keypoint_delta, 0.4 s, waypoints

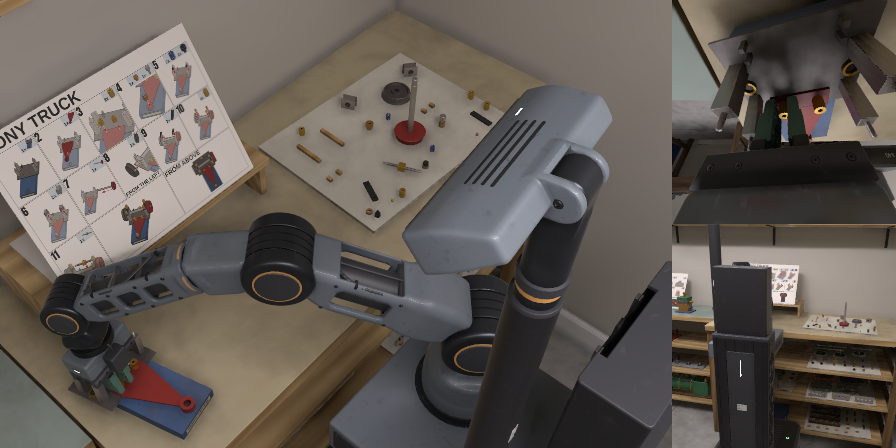R -356 1137 647, 17 98 -9, 47 0 88, 12. Base. Camera 1186, 0 76 65, 100 0 0

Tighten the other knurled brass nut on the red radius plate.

R502500503500500506493500483 B500500500
